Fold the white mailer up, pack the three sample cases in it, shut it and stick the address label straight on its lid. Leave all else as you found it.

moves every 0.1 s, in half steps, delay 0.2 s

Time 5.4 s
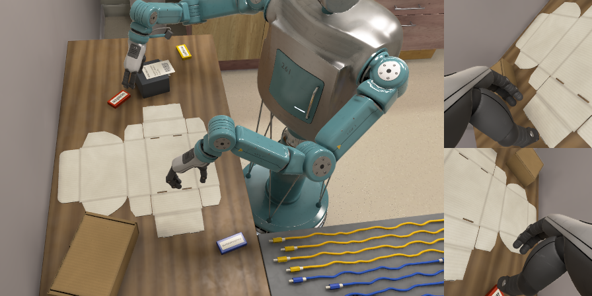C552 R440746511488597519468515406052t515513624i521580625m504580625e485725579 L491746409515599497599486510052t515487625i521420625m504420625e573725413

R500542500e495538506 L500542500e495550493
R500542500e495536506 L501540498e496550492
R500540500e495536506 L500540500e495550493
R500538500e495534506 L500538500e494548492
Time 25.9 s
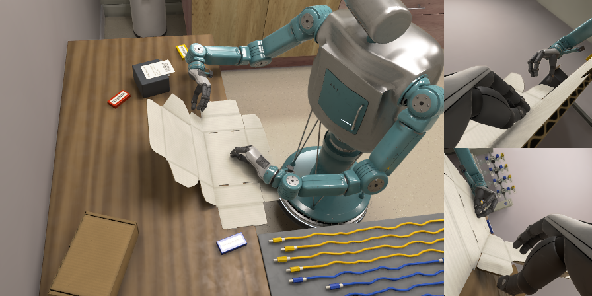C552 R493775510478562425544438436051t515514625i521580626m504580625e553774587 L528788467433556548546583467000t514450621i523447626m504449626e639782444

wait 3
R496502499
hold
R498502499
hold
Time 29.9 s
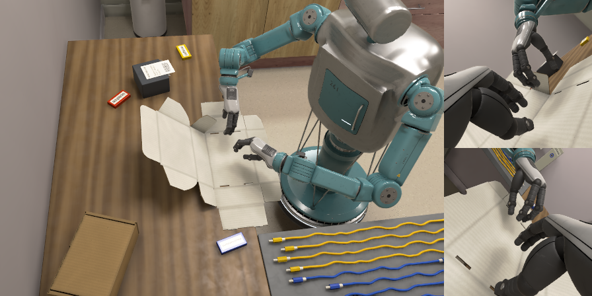C552 R522775486484598492516495401068t515505625i521589626m504589626e539765571 L532770457446580528568560459043t515482625i523424627m504424627e639769422

R506554492 L497492497
R500528500
R498522506i501502500
R494522532 L493502499500508503500
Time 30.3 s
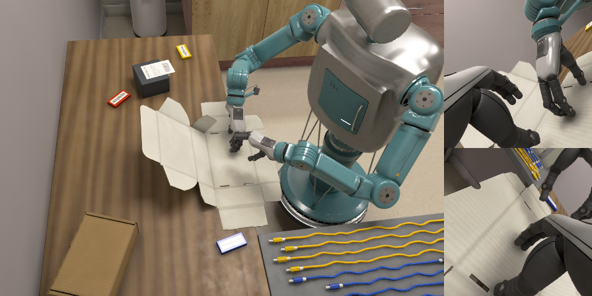C552 R525786482483598496516498401069t515504625i520587626m504589626e542768570 L532766455449584521573555460060t515491624i522416625m504416625e637767421

R488522563i502503500 L488498498499516507500
R484522584 L486494498498520509500
R483522588t503494500i501498500 L486496498499520510500
R484522586t504492500i501497500 L486494498498520512500
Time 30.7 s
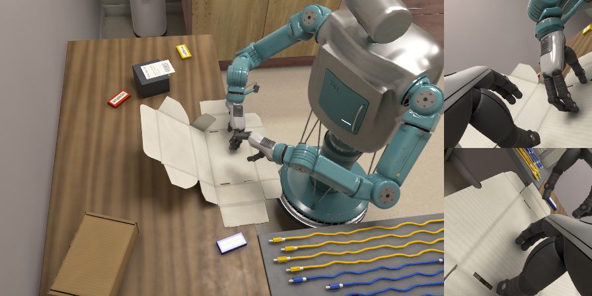C552 R525786487482598496516499401067t513509624i521592625m504589626e542768576 L531766455448582524569557455061t515491624i522416625m504415625e636766421

R484522586t505491500i501496500 L486494498498520512500
R484522586t506490500i501495501e525478582 L484496500499520510500
R484522586t507490500 L483496499499520510500
R486522588t507490500 L484496497499520510500
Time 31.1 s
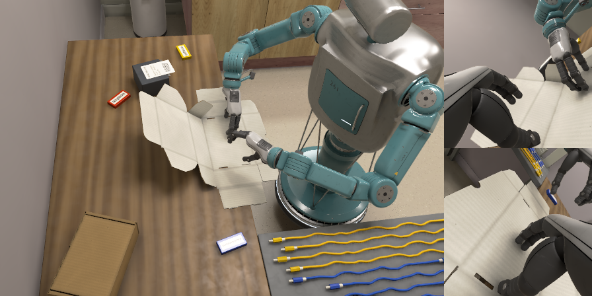C552 R522786504482598496516499401066t512509624i521592625m504589626e544763593 L528764455446578531557561445061t515491624i522416625m504415625e633764421

R486522588t507490499i500495500 L484494497498520509500
R486522588t506491499 L484496500497520510500
R485522582i500494500 L486496498499518510500
R490522555t505493500 L490496499499512507500
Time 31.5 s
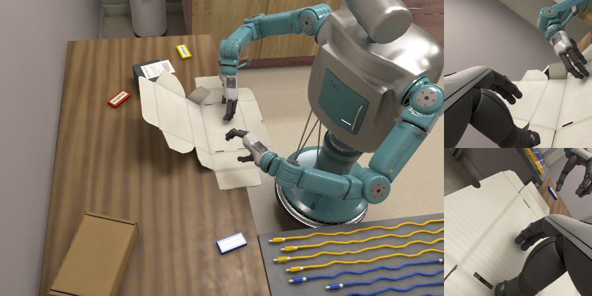C552 R519786524482598496516498401071t515504624i522591625m504589626e551753614 L525763455446574540541565436061t515491624i522416625m504415625e625761423

R495518525 L494500500
R498502509t504495500
R499482502i500496501
R500478497t499502500e491496495
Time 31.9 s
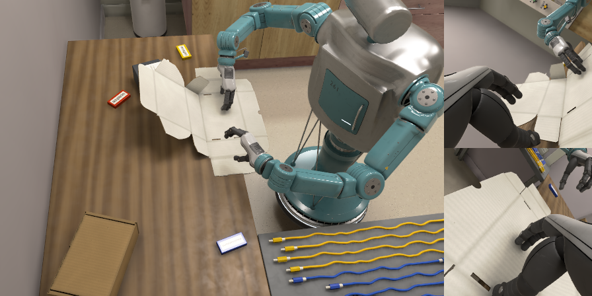C552 R518786532482598496516499401072t516502624i521589625m504589626e554749618 L524762455446571544533566433061t515491624i522416625m504415625e623760424

Rt496505500i500501500
R500496500t496506501i500503500
Ri500504500
R500500500
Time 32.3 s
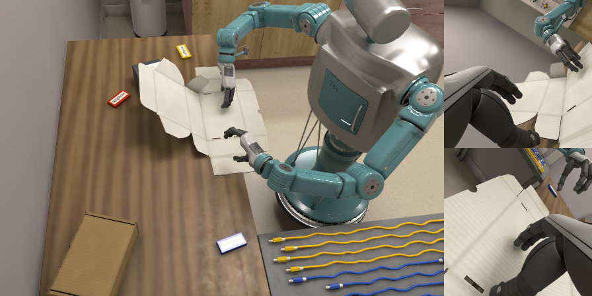C552 R518783532483598497516500401072t518500624i521585626m504589626e553749618 L523762455446572544533566433061t515491624i522416625m504415625e623760424

R501500496t499501500 L504502495 B500500499
R503500490 L508502491 B501499497
R507500485500498500500 L514500486500498500500 B502497494
R507502480500496500500 L518500481500496500500 B502496491
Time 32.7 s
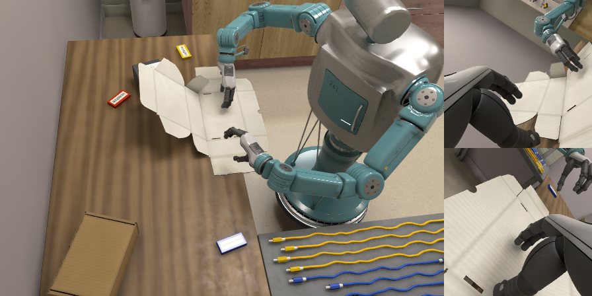C552 R518783532483598497516500401070t515504625i521589626m504589626e552749618 L524762455446572544533566433061t515491624i522416625m504415625e623760424

R509502474500494500500 L524502475500494500500 B503495488
R514500468500494500500 L529502469501494498500 B503494486
R515500463500494500500 L531502466501494498500 B504493485
R518500460500492500500 L537500463500494500500 B504493483
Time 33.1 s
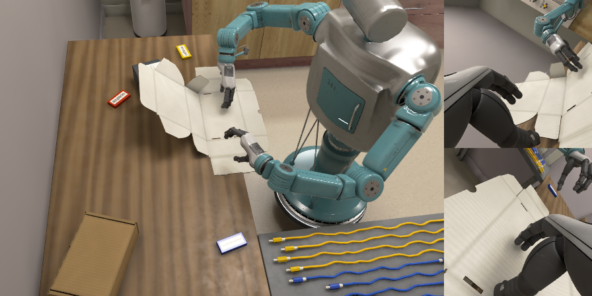C552 R517783532483598497516500401070t515504625i521589626m504589626e551750618 L524762455446572544533566433061t515491624i522416625m504415625e623762423

R519502456500492500500 L541500458500492500500 B505492481
R520500452500492500500 L543502455500492500500 B505491479
R521500450500492500500 L544500454500492500500e555504473 B505491479
R521500450500490500500 L547500454500492500500 B505491478
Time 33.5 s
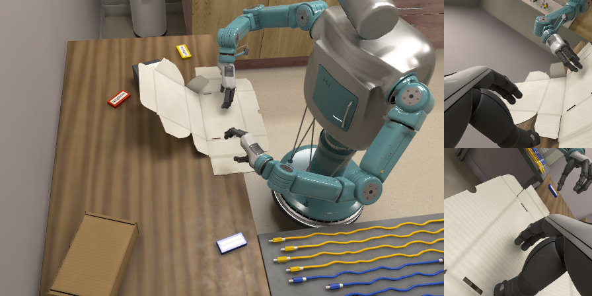C552 R518783532482598497516500401070t515504625i521589626m504589626e548754619 L524762455446572544534566433061t515491624i522416625m504415625e622764422

R523500448498490499500 L549500452500490500500 B505490478
R521502447498490499500 L546502452500490500500 B505490478
R521500450500490500500 L546500452500492500500 B505490478
R521500450500492500500 L546500452500492500500 B505491478
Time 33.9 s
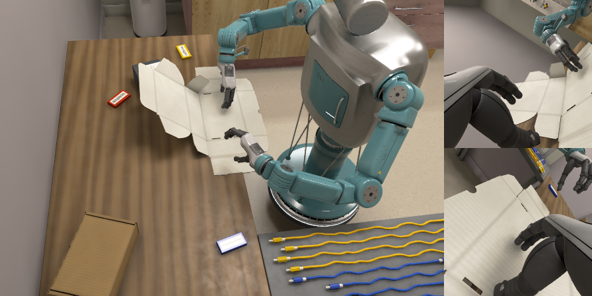C552 R517783532483599497516500401070t515504625i521589626m504589626e544760618 L523762455446572543534566433061t515491624i522416625m504415625e622765420

R520500452500492500500 L543500455500492500500 B505492479
R519500456500492500500 L541500458501492498500 B505492481
R518500460500492500500 L536502460501492498500 B504492483
R515500463500494500500 L533500465500494500500 B504493484
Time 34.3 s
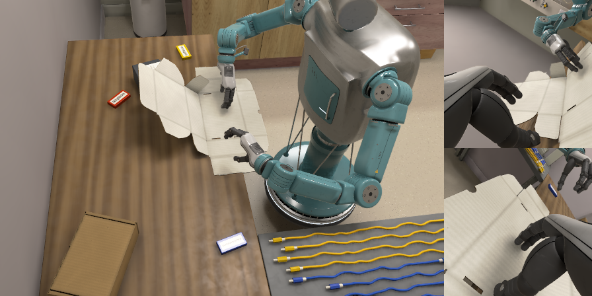C552 R517783532483598497516500401070t515504625i521589626m504589626e542763617 L523762455446572544533566433061t515491624i522416625m504415625e622765420

R514500468500494500500 L530500471500496500500 B503494486
R510500472 L524502475500496500500 B503495488
R510500479500496500500 L520500480500496500500 B502496491
R506500484 L513500485 B502497493
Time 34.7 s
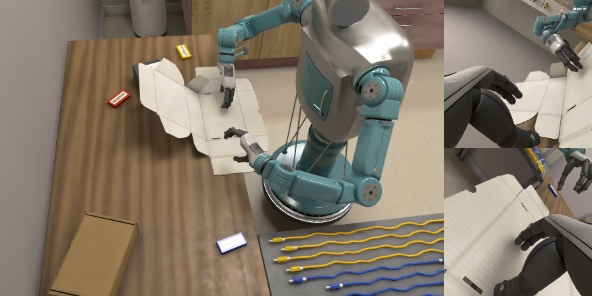C552 R517783532483598498516500401070t515504625i521589626m504589626e540765617 L523762455446572544534566433061t515491624i522416625m504415625e622765420

R503500490 L508500491500498500500 B501498496
L504500495
hold
hold
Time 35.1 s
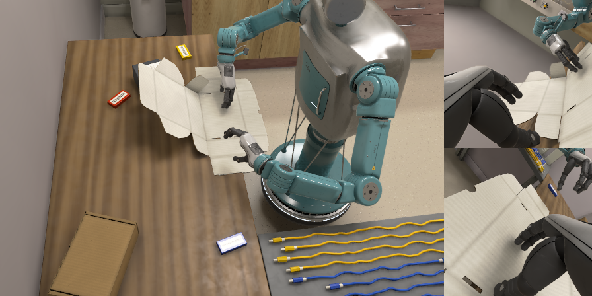C552 R517783532483599498515500401070t515504625i521589626m504589626e540766617 L523762455446572544534566433061t515491624i522416625m504415625e622765420

hold
hold
R503502500 L470520511494516508500
L439542522488530514500
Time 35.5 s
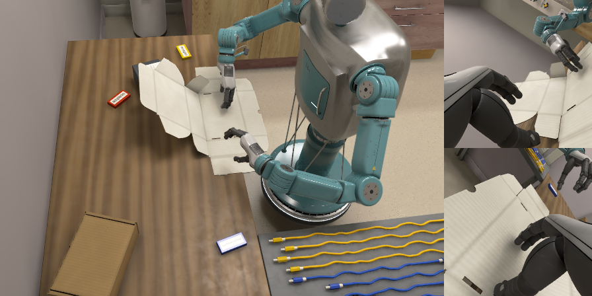C552 R517783532483598498515500401070t515504625i521589626m504589626e540766616 L523762455446572544534566433061t515491624i522416625m504415625e622764420

R502506501 L424550527486536517500
R504504501 L426548529486536517500
R506504500 L427546530486536517500
R503508500 L429546531484534515500
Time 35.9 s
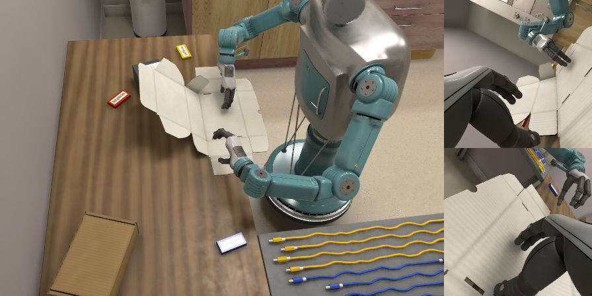C552 R518784532483598498515500401070t515504625i521589626m504589626e540766617 L511770460449570550511563423061t515491624i522416625m504415625e606766426

R502512501 L439536540488528508500
R502514501 L454524551496518499500
R502518501 L476502556501508490500
R502520501 L497482556503502484500
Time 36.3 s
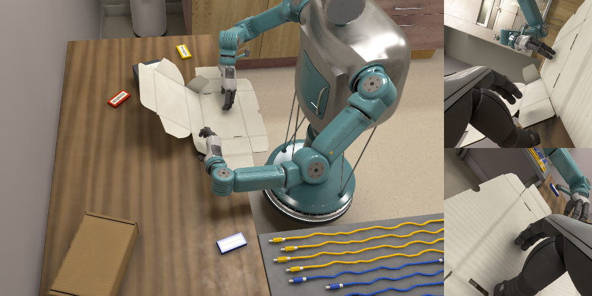C552 R519786532483598497515500401070t515504625i521589626m504589626e542767617 L497779470456570557486557419061t515491624i522416625m504415625e578756439

R499522502 L518462550503498484500
L532454548503496484500t500497500
Ri501502500 L532464558502492486500e537530487
L523482572500488487500t501497500e529528496
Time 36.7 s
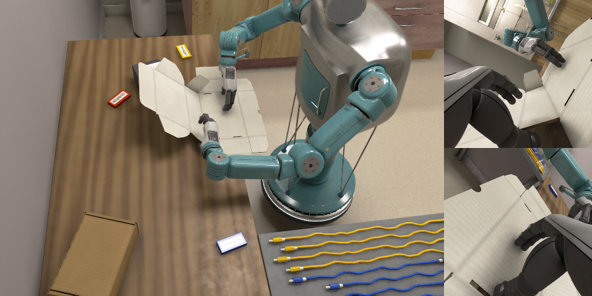C552 R519786531483598496515498401070t515503624i520588626m504589626e542767618 L499773480463573557492559420063t515493624i522416625m504415625e579757440

Rt501502500i502503500 L506504576496484486500
L489522569492480488500t502496501
Ri502503500 L476536556491480489500
Ri502503500 L471538544492484491500
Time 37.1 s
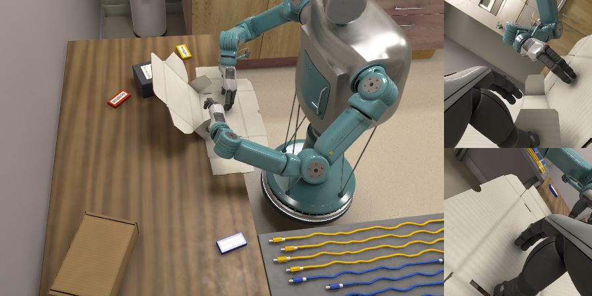C552 R519786531483598496515498401070t515503624i520588625m504589626e542767618 L503771495466578552506557418062t514492624i522416625m504415625e585763440

L479526524495492493500
Ri502504500 L495506503495498496500
R502518501t500502500 L518490476485506490500
R502514501 L533480452473512480500t500501500
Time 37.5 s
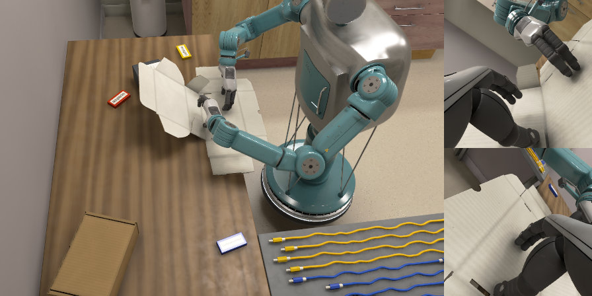C552 R519786532483598496515499401070t515504624i521589625m504589626e542767618 L499777502466584543517551416058t516488625i522416625m504415625e583764444

R502496501 L527488434467512477500t500502499
R500480500 L514500428470510480500
R498478499t500500501i501500500 L505502451482506487500t499502500
Rt500499500i499498500 L501500483
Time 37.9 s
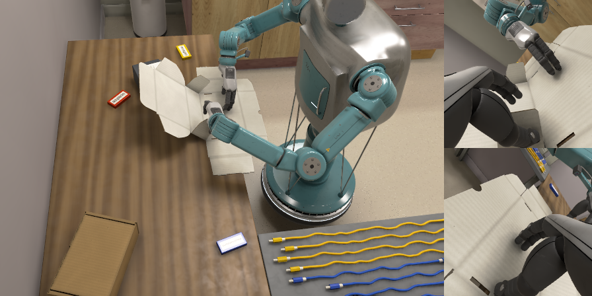C552 R519785532483599497515500401070t515505624i522592625m504589626e542767618 L504775491480594528516531407059t516489625i522416625m504415625e581757438

hold
R500500500i499498500
hold
hold
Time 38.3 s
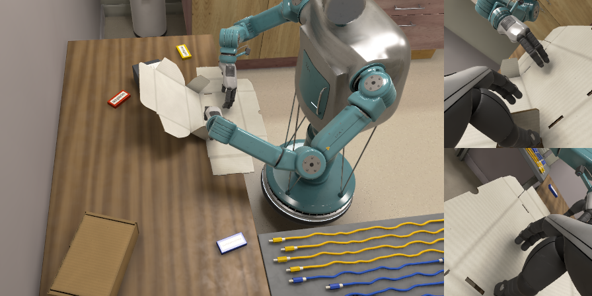C552 R519783532483598498515500401070t515505624i522590625m504589626e540766617 L505776486484596524516526405061t515491625i522416625m504415625e579754436

R500498500
hold
hold
hold
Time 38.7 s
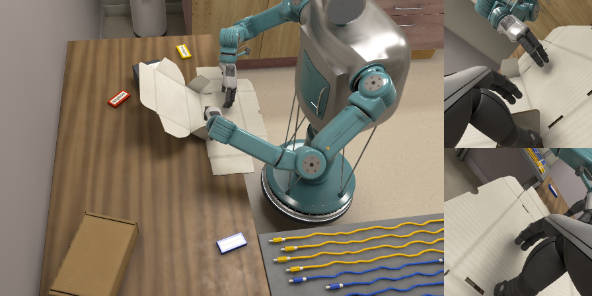C552 R519783532483598498515500401070t515504624i522589625m504589626e540766617 L505776486484596524516526405061t515491625i522416625m504415625e579754436

B496501500
B483503500
B469506500
L507496501500500500500 B461508500
L503498500 B463508500
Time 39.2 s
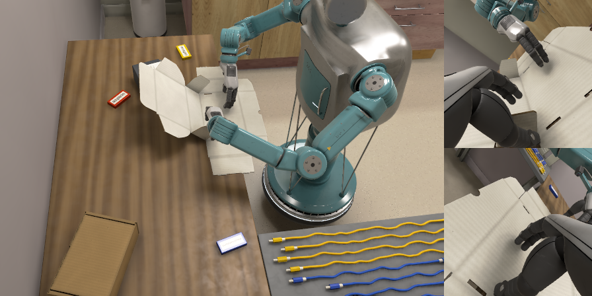C552 R521783532483599498515500401070t515504624i522589625m504589626e543766617 L507776487485596524516526405061t515491625i522416625m504415625e582754436

R500502500 B475505500
hold
hold
hold
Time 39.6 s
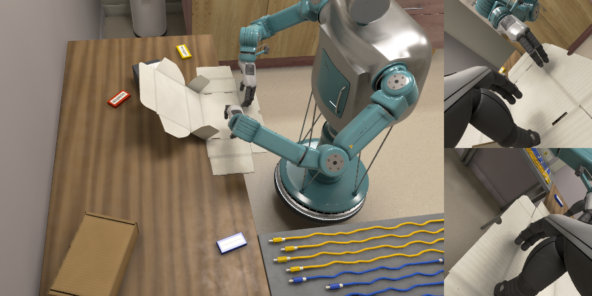C552 R538782535482598498515500401070t515504624i522589625m504589626e559766620 L524775489484596524516526405061t515491625i522416625m504415625e598754439

hold
hold
hold
R458502485501500493500t500499500 L536500507517494504500t500502500i500498500m500498500
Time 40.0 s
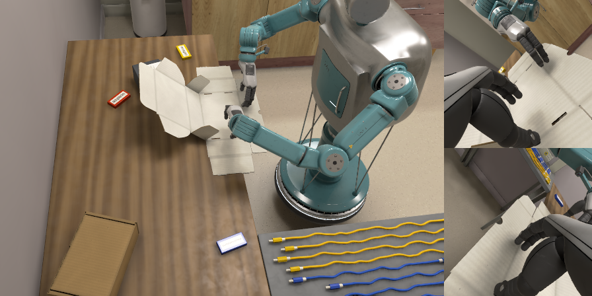C552 R537783534483598498515500401070t515504624i522589625m504589626e558766620 L523775489485596524516526405061t515491625i522416625m504415625e597753439

R417502469500500487500t500494500i500506500m500506499 L574500515533490507500t500505500i500495500m500495500
R403502460502502486500t500490500i500510500m500510499 L588502514540488508500
R403504463502502486500m500509500 L588500517542488509500
R404504465502502486500 L591502520542488509500
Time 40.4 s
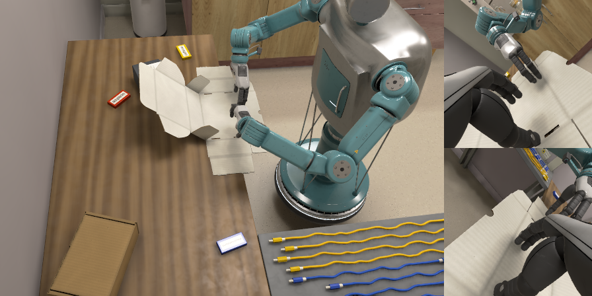C552 R526783530489599498515500401076t515502624i522592625m504592625e552763611 L533775491480590537519541411066t515494625i522413625m504412625e612764434

R411506466500502487500 L593504521542486509500
R443514478501500493500 L590508524542482509500
R477522493 L580516523542478509500
R494524500 L548542517536472507500
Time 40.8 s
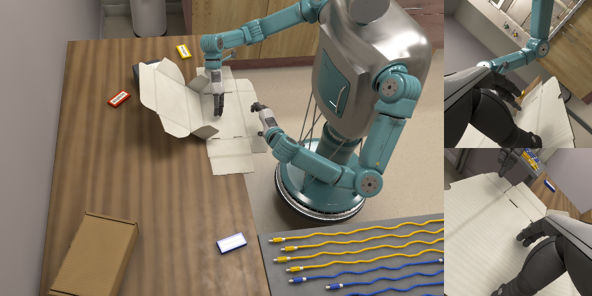C552 R507784523500600499514499401090t515494624i522600625m504599626e544757597 L552775496468573560524568430070t515496625i522411625m504410625e641776436

R499522502 L512566513526466504500
R499528502 L472558518514468502500
R500534503 L445528524506470502500
R500536503 L446490520502472501500
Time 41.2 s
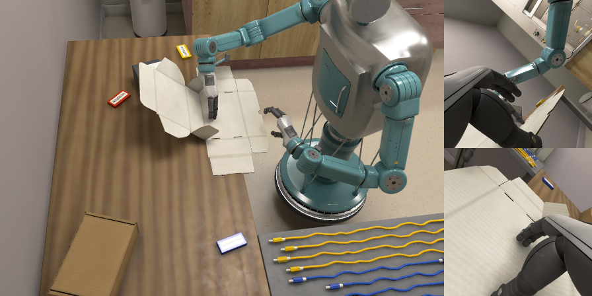C552 R505787522500600498515498401090t515494624i522600625m505599625e545757597 L560782500453557567532582452070t515496625i522411625m504410625e657782447

R500536506t499503501 L464460511500476500500e492500494
Rm498503501 L472438502498486499500
Rt499504501m498504501 L464430499495498496500t499497500
Rt499505501 L446438499483512486500t499494500
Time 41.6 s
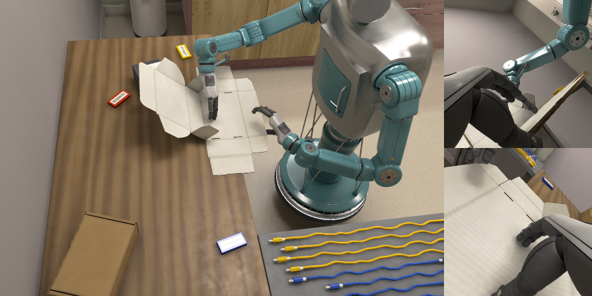C552 R505787522499600498515498401091t515492624i522600625m505597624e545757597 L550780504439555557540583462074t516499624i522411625m504410625e655785451

Rm499505502 L432452500471520475500t498492500
Rt500505501 L420474498462520473500t498491501
Rt500506501m500505502 L419494497460520476500t497491501
Rm501506502 L422516496462526480500
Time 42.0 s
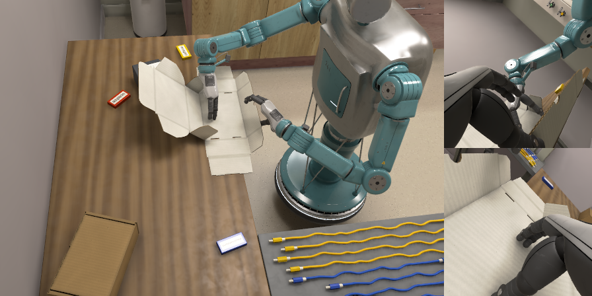C552 R505787522498600498514498401091t515492624i522600625m503597624e545757597 L541770503449567554545574450075t517500624i522411625m504410625e638780442

L430530496466530484500t495493500
L456524497478522492500t494495500
R503538505504500495500t499505501 L485508496493508499500t493496499
R505538504 L522490493512494505500t492498499
